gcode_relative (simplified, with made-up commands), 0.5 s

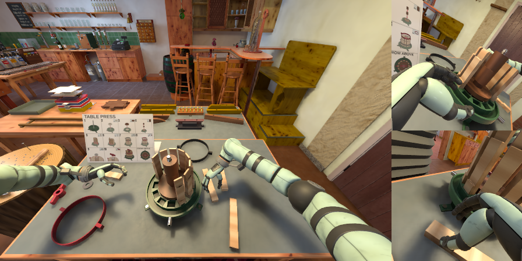R 430 -80 57, -38 -5 -92, -26 96 6, 43, tips 13 11 104, 20 67 105, 6 67 106. L 428 321 141, -48 -85 -22, -87 49 1, 42, tips 13 -12 104, 20 -66 105, 5 -67 106. Base. Head 0 32. Camera 124 1 631, 79 0 -62, 0 -100 0

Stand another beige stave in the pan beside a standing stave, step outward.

T1 G91 G1 X8.8 Y1.1 Z-9.8 A-4.3 B5.1 C-2.5 S43.3
T2 G91 G1 X0.0 Y0.0 Z0.0 A0.0 B0.0 C0.0 S42.7
